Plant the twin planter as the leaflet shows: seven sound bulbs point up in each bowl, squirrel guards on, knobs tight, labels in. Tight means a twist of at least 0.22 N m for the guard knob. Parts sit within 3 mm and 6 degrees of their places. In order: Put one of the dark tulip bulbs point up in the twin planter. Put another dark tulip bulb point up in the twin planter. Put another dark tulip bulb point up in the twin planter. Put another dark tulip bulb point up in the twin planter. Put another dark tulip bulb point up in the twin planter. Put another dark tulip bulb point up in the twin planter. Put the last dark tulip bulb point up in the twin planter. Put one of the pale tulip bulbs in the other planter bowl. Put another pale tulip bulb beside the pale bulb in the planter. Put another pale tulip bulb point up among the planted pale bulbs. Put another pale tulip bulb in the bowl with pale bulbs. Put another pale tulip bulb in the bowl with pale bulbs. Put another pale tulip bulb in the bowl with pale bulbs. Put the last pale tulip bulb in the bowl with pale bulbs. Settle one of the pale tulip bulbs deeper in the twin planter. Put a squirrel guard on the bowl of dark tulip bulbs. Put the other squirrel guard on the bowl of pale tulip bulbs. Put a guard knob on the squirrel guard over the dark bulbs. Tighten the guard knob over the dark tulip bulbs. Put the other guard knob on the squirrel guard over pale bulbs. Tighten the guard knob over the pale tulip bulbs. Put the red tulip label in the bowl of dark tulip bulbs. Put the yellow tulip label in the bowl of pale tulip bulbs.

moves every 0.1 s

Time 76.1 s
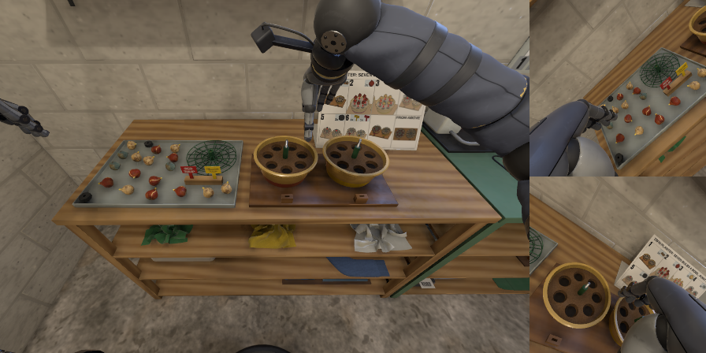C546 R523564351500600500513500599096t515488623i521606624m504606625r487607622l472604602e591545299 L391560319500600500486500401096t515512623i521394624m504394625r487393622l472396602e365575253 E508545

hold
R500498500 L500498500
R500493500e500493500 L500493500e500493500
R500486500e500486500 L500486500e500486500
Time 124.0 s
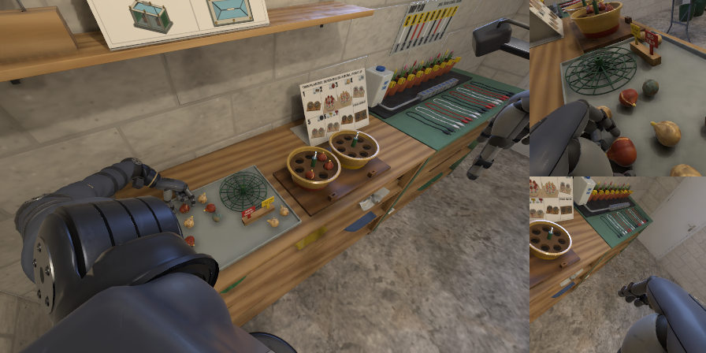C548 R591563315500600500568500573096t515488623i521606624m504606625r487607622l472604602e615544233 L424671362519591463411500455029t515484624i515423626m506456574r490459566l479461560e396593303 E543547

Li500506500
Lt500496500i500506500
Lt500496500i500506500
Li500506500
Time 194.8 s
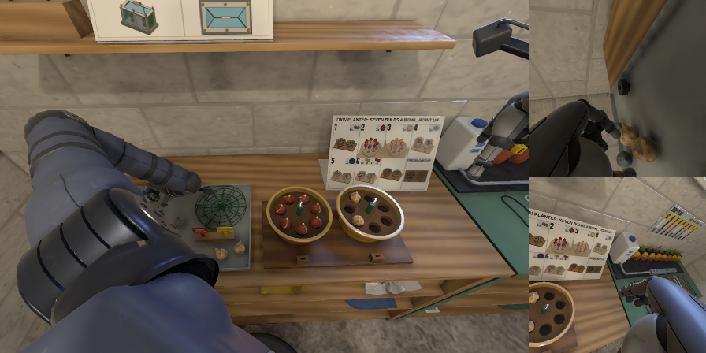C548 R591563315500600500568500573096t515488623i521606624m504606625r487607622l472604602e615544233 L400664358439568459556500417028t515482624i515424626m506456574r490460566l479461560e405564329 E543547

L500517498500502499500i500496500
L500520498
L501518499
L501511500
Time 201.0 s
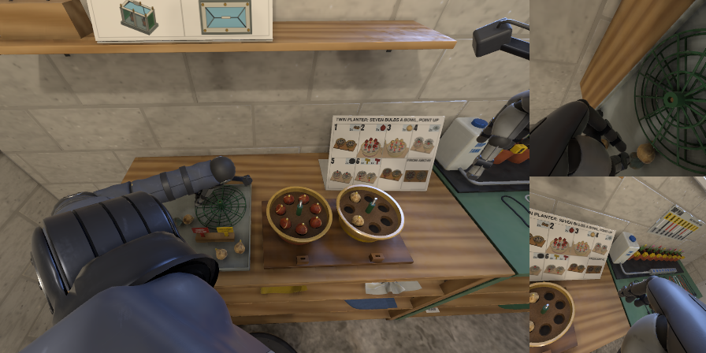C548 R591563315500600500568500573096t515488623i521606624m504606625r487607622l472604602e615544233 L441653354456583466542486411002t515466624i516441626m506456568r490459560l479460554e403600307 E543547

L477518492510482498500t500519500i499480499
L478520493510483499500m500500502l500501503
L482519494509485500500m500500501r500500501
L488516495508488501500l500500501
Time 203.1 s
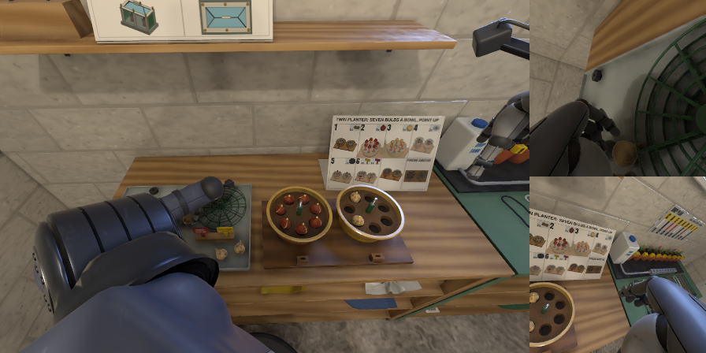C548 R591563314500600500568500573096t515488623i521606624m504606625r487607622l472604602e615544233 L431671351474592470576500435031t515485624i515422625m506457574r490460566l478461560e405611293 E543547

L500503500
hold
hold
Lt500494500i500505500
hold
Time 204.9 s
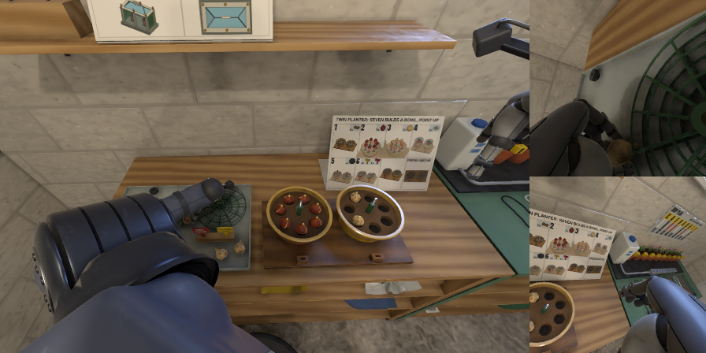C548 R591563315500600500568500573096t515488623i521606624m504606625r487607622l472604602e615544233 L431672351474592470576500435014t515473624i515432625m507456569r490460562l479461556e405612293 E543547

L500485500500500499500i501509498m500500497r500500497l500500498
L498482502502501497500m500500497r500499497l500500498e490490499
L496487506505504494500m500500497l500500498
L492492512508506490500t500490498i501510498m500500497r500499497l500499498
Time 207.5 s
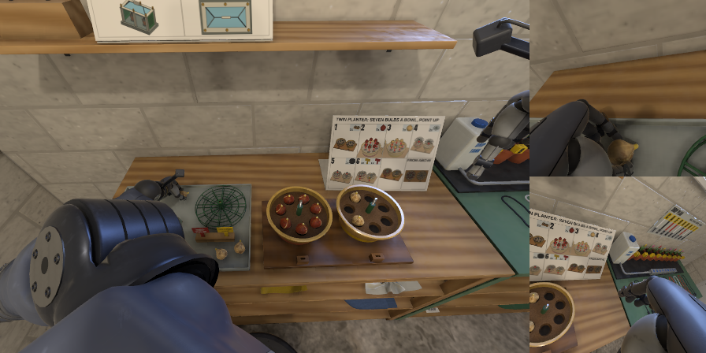C548 R591563315500600500568500573096t515488623i521606624m504606625r487607622l472604602e615544233 L418671377529594517549500413015t515473624i516432625m507455562r490457556l478458551e394603273 E543547

L500500500
hold
Lt501494499i500505499
Lt499500500i500500501
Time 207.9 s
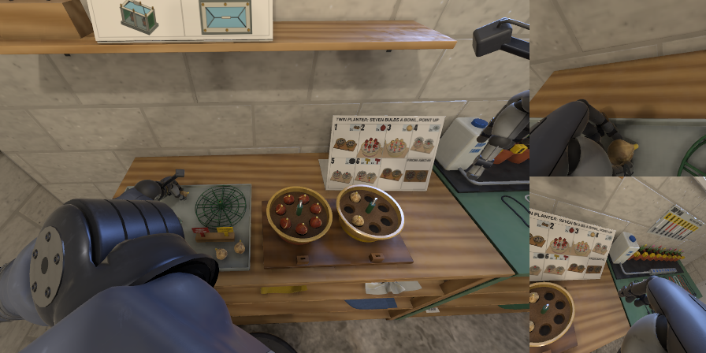C548 R591563315500600500568500573096t515488623i521606624m504606625r487607622l472604602e615544233 L418671378529594517549500413015t515473624i515432625m507455562r490457556l478458551e394603273 E543547

Lt500502500i500499500
Lt500503500i501498500
Lt500504500i500497499
Li500496500
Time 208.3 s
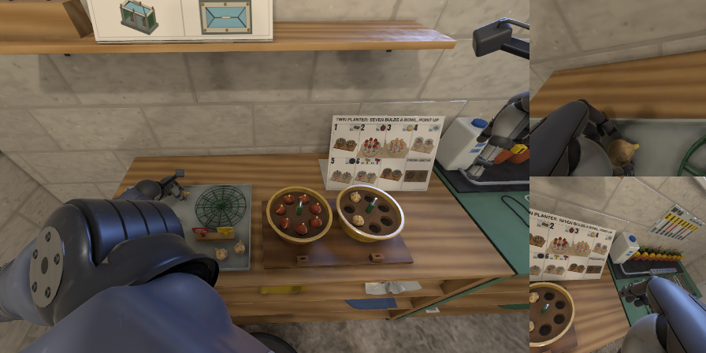C548 R591563315500600500568500573096t515488623i521606624m504606625r487607622l472604602e615544233 L418671378529594517549500413020t515477624i516429625m507455562r490457556l478458551e394603273 E543547

Lt500503500i500498500m500501503r500501502l500501501
Li500499500m500501507r500504504l501502505
L500494500m500502507r500501505l500501504
L500483500t500501500m500500506r500501503l501502504
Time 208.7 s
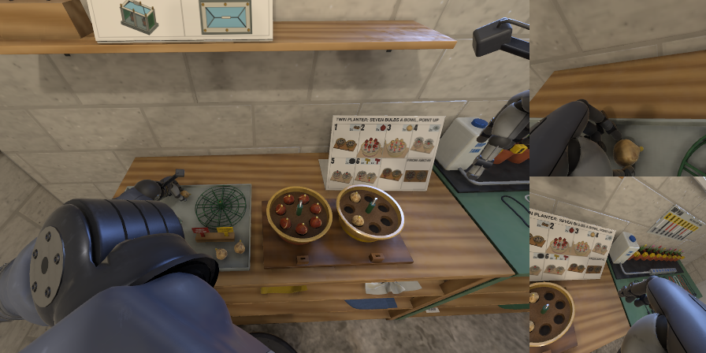C548 R591563315500600500568500573096t515488623i521606624m504606625r487607622l472604602e615544233 L418670378529594517550500413023t515479624i516427625m507457569r490459559l478460554e394603273 E543547

L501479500498501504500m500500505r500500502l501501504
L502486501495501509500i499499500r500500502l501501504
L503493502492501515500r500500502
L505495503490502519500r500500502e498491529
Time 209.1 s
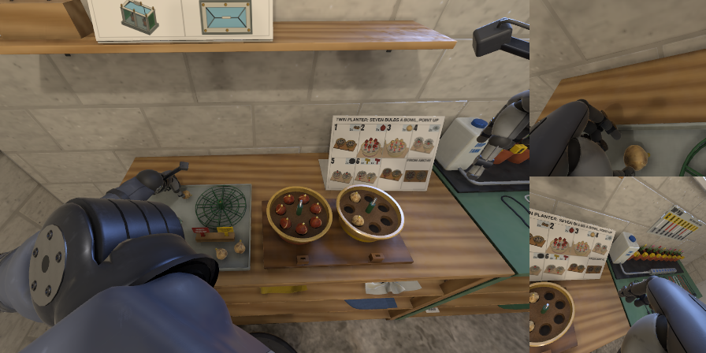C548 R591563315500600500568500573096t515488623i521606624m504606625r487607622l472604602e615544233 L418664378517598510548501413024t515480624i515426625m507457573r490459562l479461559e392600278 E543547

L505496503489502523500m500500501r500500502e499487537
L505497502488502525500r500500502
L505498502487502525500
L505499502487502525500r500500502
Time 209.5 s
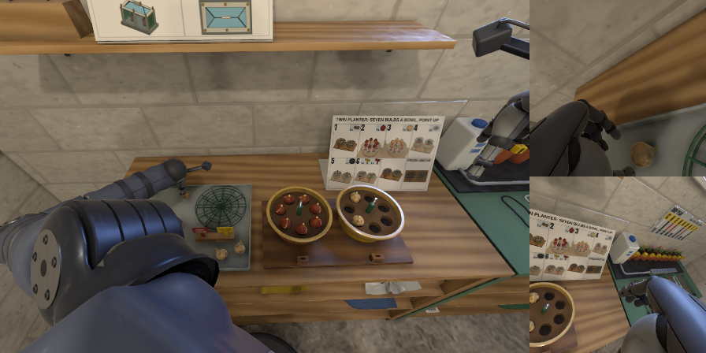C548 R591563315500600500568500573096t515488623i521606624m504606625r487607622l472604602e615544233 L419663378482598493545502411024t515480624i515426625m507457574r490459565l479461559e393595295 E543547

L505500502487503525500r500501501
L504501502487503526500
L503501502487502525500
L503502502488502523500
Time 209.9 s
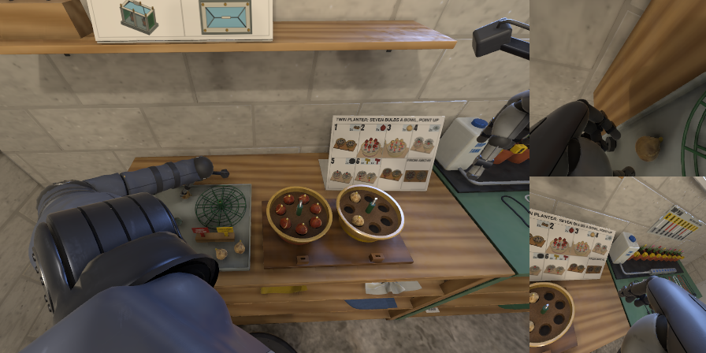C548 R591563314500600500568500573096t515488623i521606624m504606625r487607622l472604602e615544233 L419663378447582477541501409024t515480624i515426625m507457574r491460566l479461559e402593312 E543547

L503504501490502520500
L503505500491501517500
L502504500494501512500
L502502500
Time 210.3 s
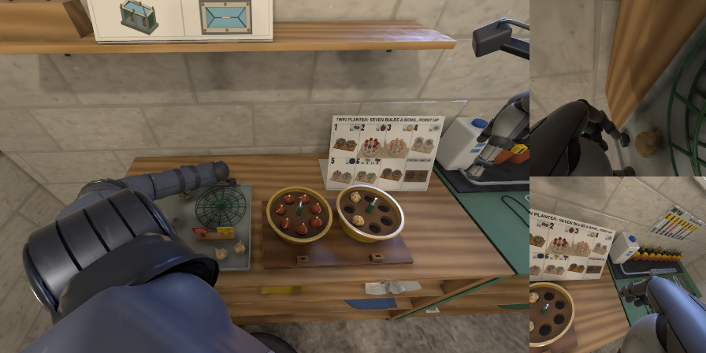C548 R591563314500600500568500573096t515488623i521606624m504606625r487607622l472604602e615544233 L419663378428562469540500408024t515480624i515426625m507457574r491460566l479461559e412600318 E543547

hold
hold
L500500499500500500500
L501498500501500498500t500505500i500495500
L503495501502501494500
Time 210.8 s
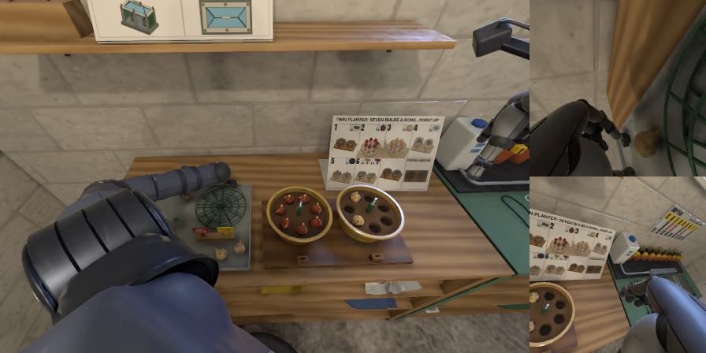C548 R591563315500600500568500573096t515488623i521606624m504606625r487607622l472604602e615544233 L420663378428562469539500408025t515481624i515425625m507457574r491460566l479461559e412600318 E543547

L504496500503502492500
L504502500504502491500i500499500
L503504500503502493500
hold
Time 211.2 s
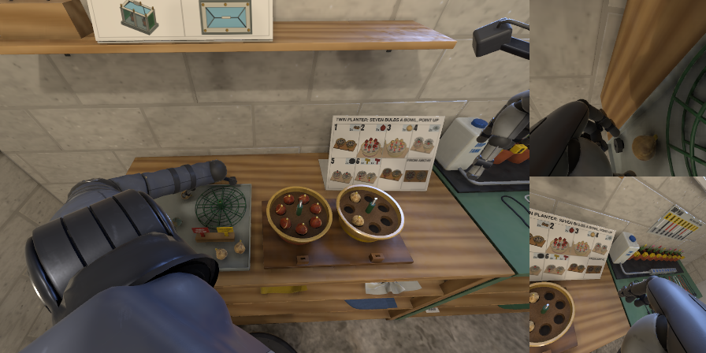C548 R591563315500600500568500573096t515488623i521606624m504606625r487607622l472604602e615544233 L422664379435572474536500407031t515485624i515421625m507457574r491460566l479461559e408597316 E543547

hold
hold
L502509500500502500500
L502518500500504499500
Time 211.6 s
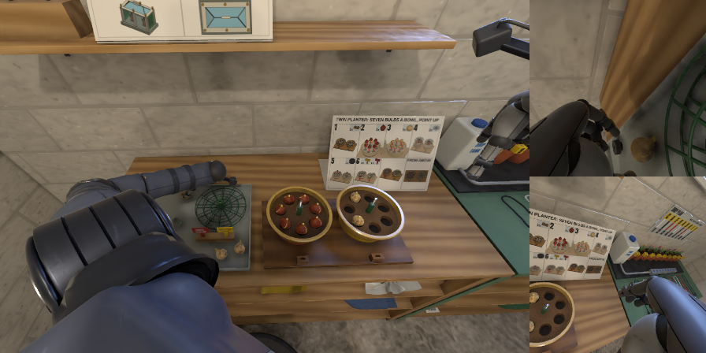C548 R591563315500600500568500573096t515488623i521606624m504606625r487607622l472604602e615544233 L422665379435572476535500406031t515485624i515421625m507457574r491460566l479461559e408598316 E543547

L501521500
L501518500
L501511500
L500503500
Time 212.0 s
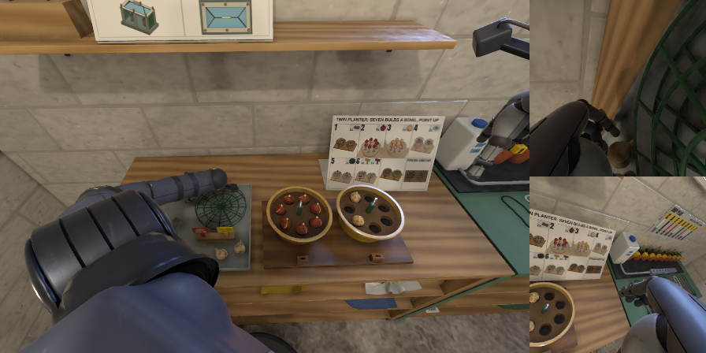C548 R591563314500600500568500573096t515488623i521606624m504606625r487607622l472604602e615544233 L422673379435572477533499406031t515485624i515421625m507457574r491460566l479461559e410602315 E543547

hold
hold
Lt500495500i500504500
Li500505500
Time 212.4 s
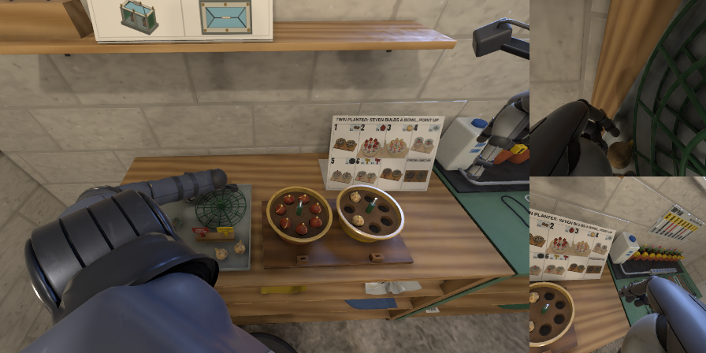C548 R591563315500600500568500573096t515488623i521606624m504606625r487607622l472604602e615544233 L422673379435573477533500406030t515484624i515422625m507457574r491460566l479461559e410602315 E543547

Lt500495500i500505500
Lt500496500i500505500
Lt500496500i500505500
Lt500496500i500505500
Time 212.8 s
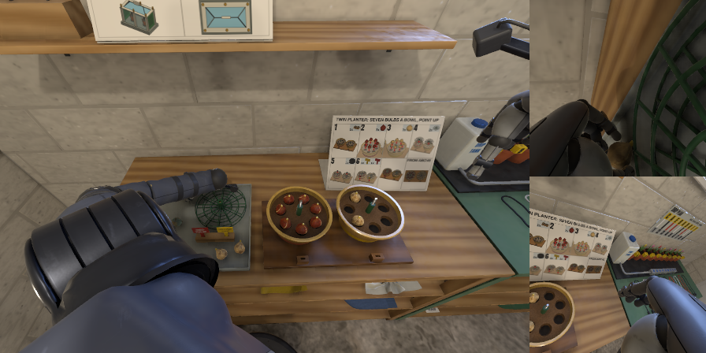C548 R591563315500600500568500573096t515488623i521606624m504606625r487607622l472604602e615544233 L422673379435573477533500406020t515478624i515429625m507457574r491460566l479461559e410602315 E543547

Lt500496500i500505500
Lt500496500i500505500
Lt500499500i500501500
Lt500496499i501504499m500500499
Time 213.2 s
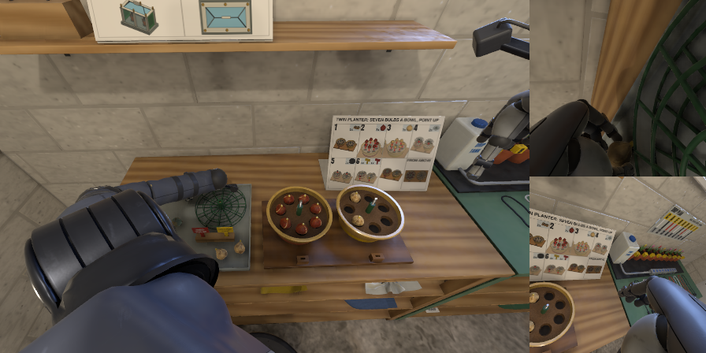C548 R591563315500600500568500573096t515488623i521606624m504606625r487607622l472604602e615544233 L422673379435573477533500406016t515476625i515432626m507457574r491460566l479461559e410602315 E543547

Lt501492498i502509498m500500497r500500497l500499498
Ll501500497
Lt501491498i501509498m500500497r500500497l501500497
Lm500500497r500500497l501500498
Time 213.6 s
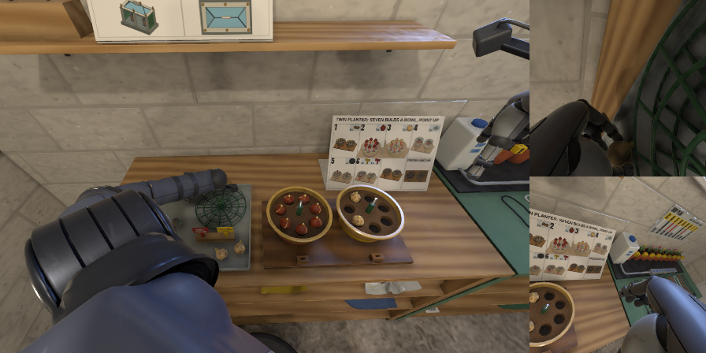C548 R591563315500600500568500573096t515488623i521606624m504606625r487607622l472604602e615544233 L422673379435573477533500406015t515475624i516434625m507457571r491460563l479461556e410602315 E543547

L500498500m500500497l500500498
L500489500t501491498m500500497r499500497l500500498
L500479499501500499500i501509498m500500497r499500497l500500498e490483504
L498475496503500495500t501490498m500500497l500499498
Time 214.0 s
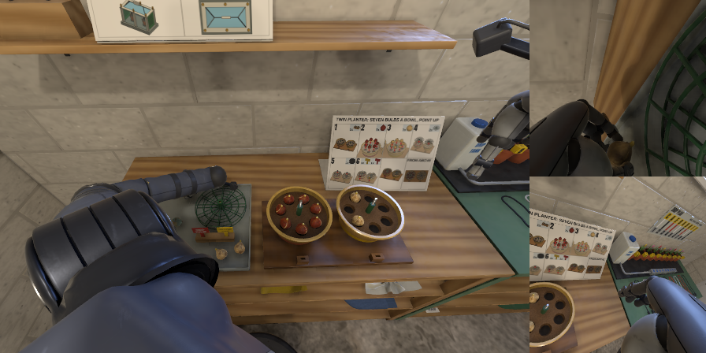C548 R591563314500600500568500573096t515488623i521606624m504606625r487607622l472604602e615544233 L422668379436573478533500405015t515474624i516434625m507457567r490460559l479461554e408599315 E543547

L496476492504500490500i501510498m500500497r500499498l500499498
L496481489505500486500m500500497
L497486488505500485500t501489498i501511497m500499498r500499499l500499499
L497490486506500483500r500499499
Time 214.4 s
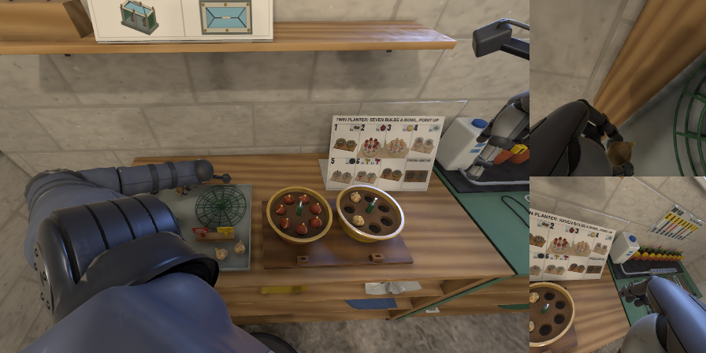C548 R591563315500600500568500573096t515488623i521606624m504606625r487607622l472604602e616544233 L422660375450585484532501405015t515474624i515434626m507456564r490459557l479460552e397585312 E543547

L495493483507500482500m500499499l500499499
L493497480508499480500t501488497r500499499l500499499e480518437
L492500480508499478500r500499499e488532424
L491505481508500479500e499534426
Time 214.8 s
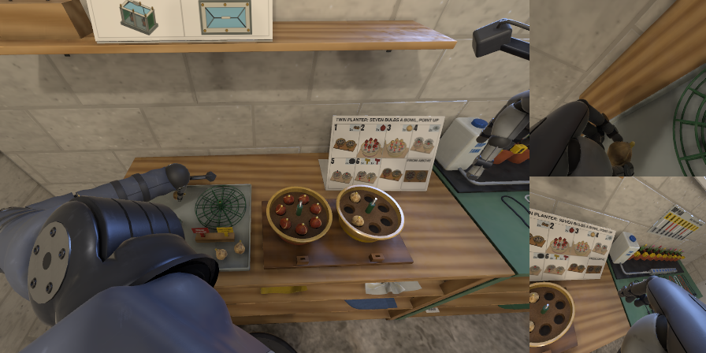C548 R591563315500600500568500573096t515488623i521606624m504606625r487607622l472604602e615544233 L421659368478597494533501406015t515474624i515434625m507455563r490458556l478458551e389591287 E543547

L492510484508500482500e507530437
L495516489507500485500e509522455
L498519493505500489500e507513472
L499513496503500494500
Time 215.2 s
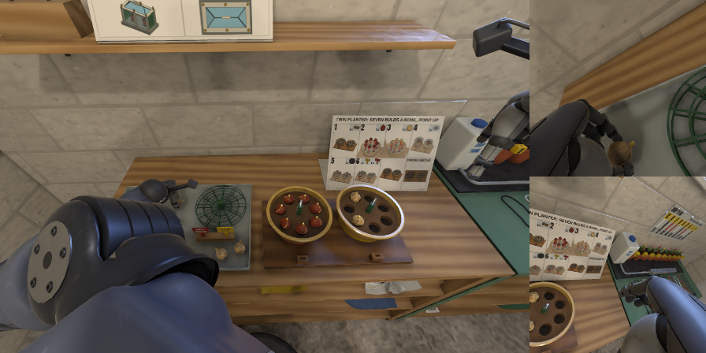C548 R591563315500600500568500573096t515488623i521606624m504606625r487607622l472604602e615544233 L419665363500600503533503406015t515474624i515434625m507455563r490458556l478458551e392600267 E543547

hold
hold
L500500500
L500501500
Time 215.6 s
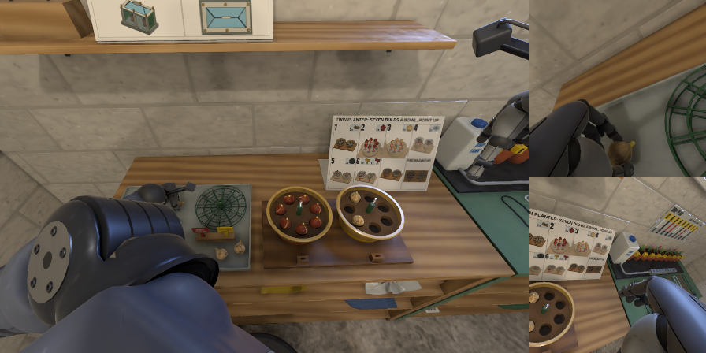C548 R591563315500600500568500573096t515488623i521606624m504606625r487607622l472604602e615544233 L419667363502600504534503406015t515474624i515434625m507455563r490458556l478458551e392600266 E543547

L500505500
L501509500
L501511500
L500509500
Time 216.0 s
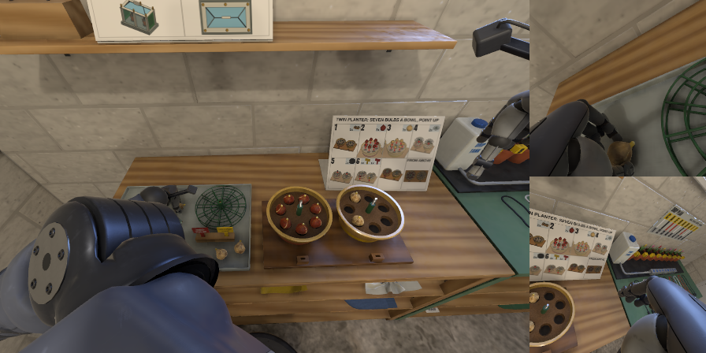C548 R591563315500600500568500573096t515488623i521606624m504606625r487607622l472604602e615544233 L419670363502600504534503406015t515474624i515434625m507455563r490458556l478458551e394602266 E543547

L500505500
hold
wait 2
Lt501495499i501506499
Lt500501500i500501500
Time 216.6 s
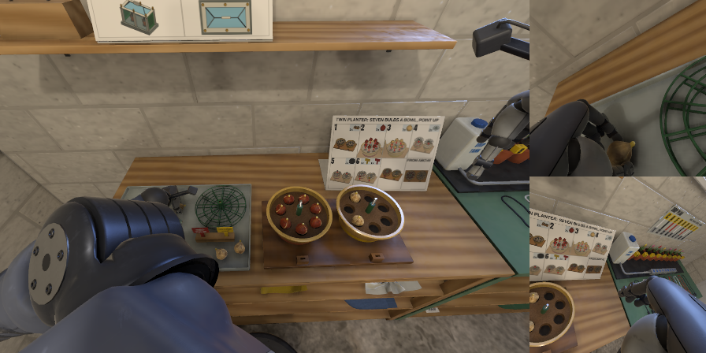C548 R591563315500600500568500573096t515488623i521606624m504606625r487607622l472604602e615544233 L419671363502600504534503406015t515474624i515434625m507455563r490458556l478458551e394603266 E543547

Lt500502500i500498500
Lt500503500i500497500
Lt500503500i500496500
Lt500504500i500495500m500501503r500501502l500501501
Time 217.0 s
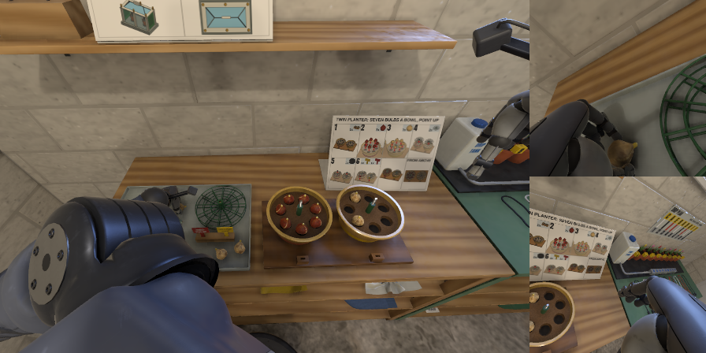C548 R591563315500600500568500573096t515488623i521606624m504606625r487607622l472604602e615544233 L419671363502600504534503406020t515477624i515430626m507455563r490458556l478458551e394603266 E543547

Lm500501507r500503503l501503503
Lm500502507r500501506l501502505
Lm499500506r500500504
Lm499500505r500501503l500500502
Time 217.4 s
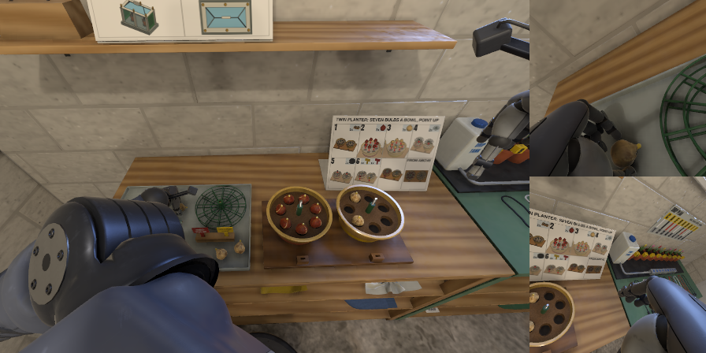C548 R591563315500600500568500573096t515488623i521606624m504606625r487607622l472604602e615544233 L419671363502600504534503406023t515480624i515427626m507457570r490460561l479461555e394603266 E543547

L500494500r500500502l500500503
L500483500r500500502
L500479500499500503500r500500502l500500503e499499500
L502486501497501508500r500500502e503506505
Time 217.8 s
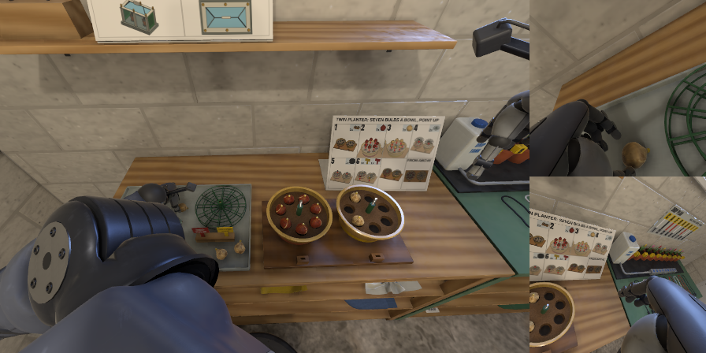C548 R591563315500600500568500573096t515488623i521606624m504606625r487607622l472604602e615544233 L419666363501600504534503406024t515480624i515426626m506457573r490460564l478461558e393602266 E543547

L503493501495501514500
L504496502493501518500r500499501
L504497502492501521500
L504498502491501524500
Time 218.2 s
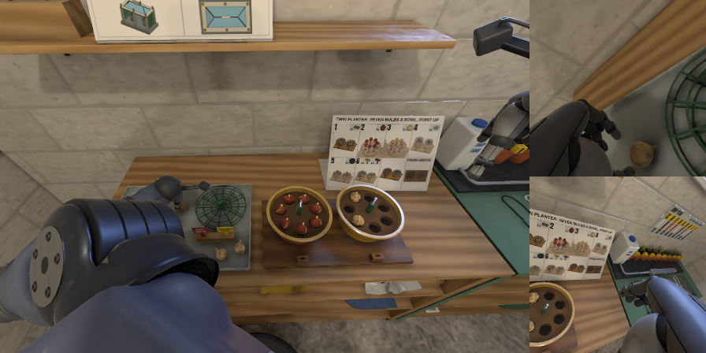C548 R591563315500600500568500573096t515488623i521606624m504606625r487607622l472604602e615544233 L419663363476597495531503405024t515480624i515426626m506457573r490460565l478461559e394603275 E543547

L504499501491501525500
L504500501491502525500
L504501501491502524500
L503502502492501523500
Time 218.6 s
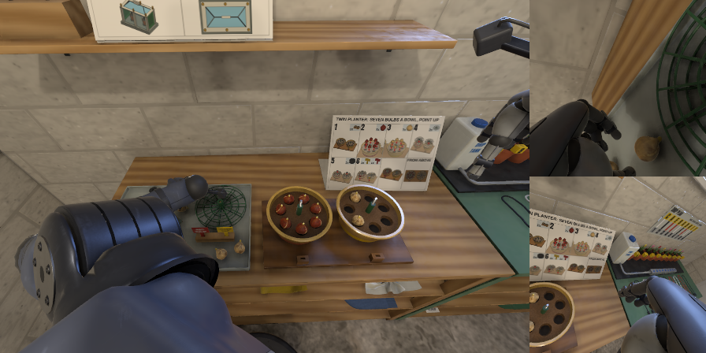C548 R591563315500600500568500573096t515488623i521606624m504606625r487607622l472604602e615544233 L420663363443580484528501404024t515480624i515426626m506457574r490460566l478461559e398604291 E543547

L503503501493501520500e515503529
L502504501494501516500
L501504500496500511500
L501503499498500505500
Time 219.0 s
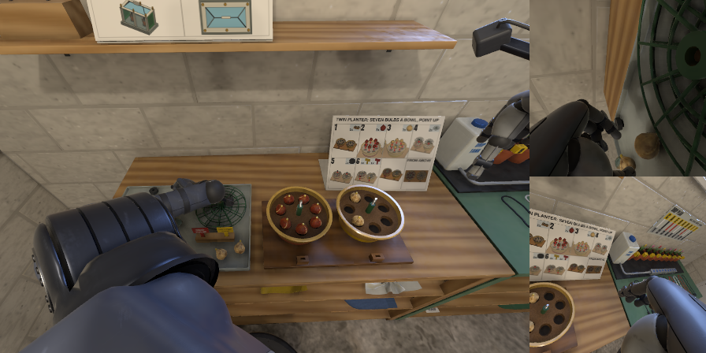C548 R591563314500600500568500573096t515488623i521606624m504606625r487607622l472604602e615544233 L420664363425562478528500404024t515480624i515426626m506457574r490460566l478461559e404606301 E543547

hold
hold
hold
L500500500
L501500500500499499500t500504500i500496500
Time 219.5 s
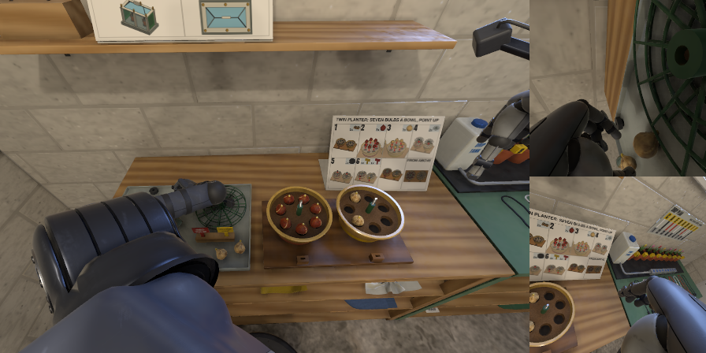C548 R591563315500600500568500573096t515488623i521606624m504606625r487607622l472604602e615544233 L420664363424561478527500404024t515480624i515426626m506457574r490460566l478461559e405607301 E543547

L504499501500496498500t500505500i500495500
L507499501501492497500
L506500501501494497500
Lm500500501
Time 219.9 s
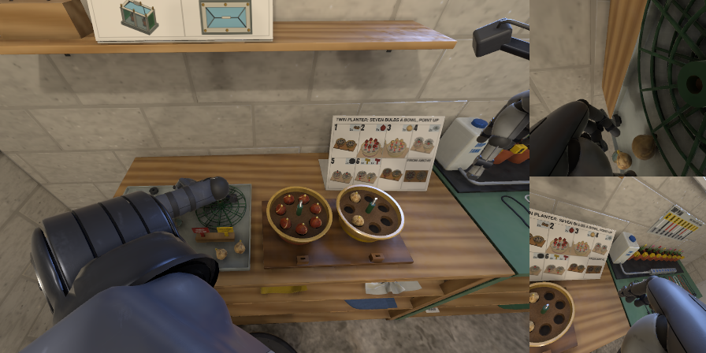C548 R591563315500600500568500573096t515488623i521606624m504606625r487607622l472604602e615544233 L422664363428564473535500406031t515485624i515422626m506457574r490460566l478461559e407609302 E543547

hold
hold
L500509499500502501500
L500517499500503501500
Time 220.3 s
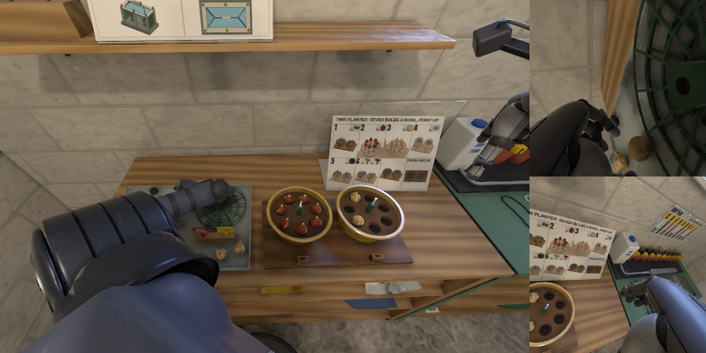C548 R591563315500600500568500573096t515488623i521606624m504606625r487607622l472604602e615544233 L422666363428564474533500406031t515485624i515421626m506457575r490460566l478461559e408610302 E543547

L500520499
L500517500501501500500
L500511500
hold
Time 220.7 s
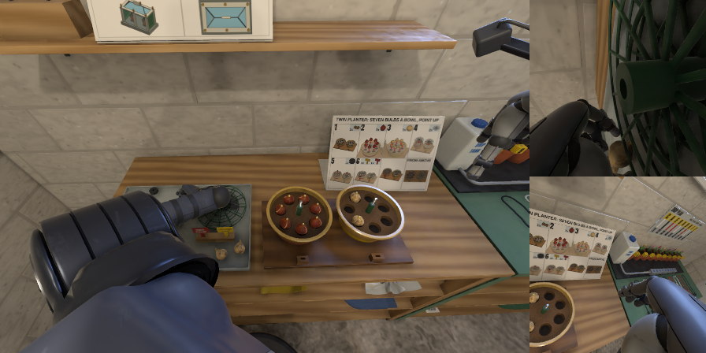C548 R591563315500600500568500573096t515488623i521606624m504606625r487607622l472604602e615544233 L422672363427564476532500405031t515485624i515421626m506457575r490460566l478461559e410612300 E543547

hold
hold
Lt500495500i500505500
hold
Lt500495500i500505500
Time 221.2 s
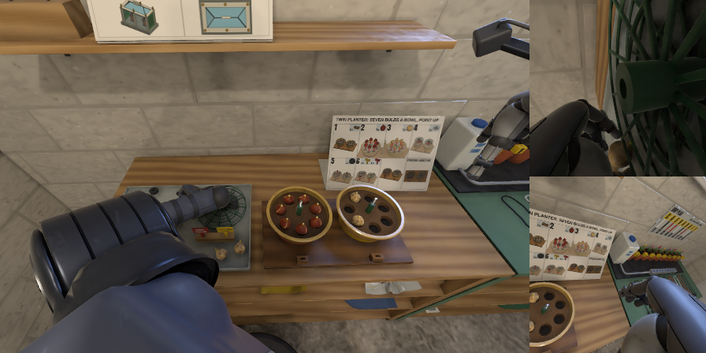C548 R591563315500600500568500573096t515488623i521606624m504606625r487607622l472604602e615544233 L422672363427564476532500405025t515481624i515425626m506457575r490460566l478461559e410612300 E543547

Lt500496500i500505500
Lt500496500i500505500
Lt500496500i500506500
Lt500496500i500506500
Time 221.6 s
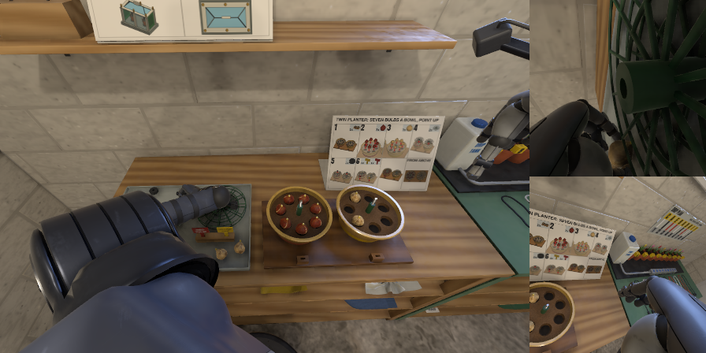C548 R591563315500600500568500573096t515488623i521606624m504606625r487607622l472604602e615544233 L422672363427564476532500405018t515477624i516431626m506457575r490460566l478461559e410612300 E543547

Lt500496500i500506500
Lt500499500i500503499
Lt500495499i500506498m500500498r500500499l501500499
Lt500493498i500506498m500500497r500500497l501500497
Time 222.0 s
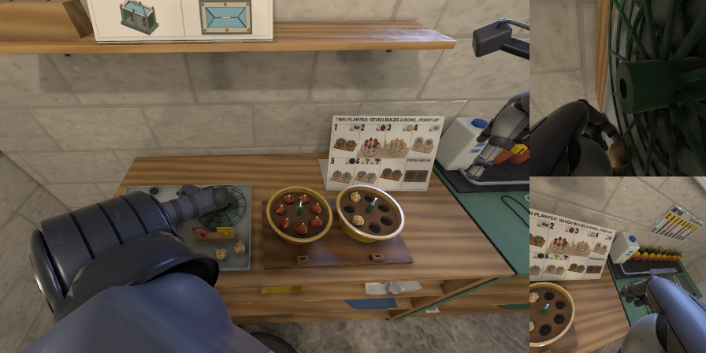C548 R591563315500600500568500573096t515488623i521606624m504606625r487607622l472604602e615544233 L422672363427564476532500405017t515476625i515434625m506457573r491460565l479461559e410612300 E543547

Lt500491498i500507498m500500497
L500493499m500500497r500500497l500500497
L500482499500500499500i501508499m500500497r499500497l500500498
L505471500500500496500m500500497l500500498
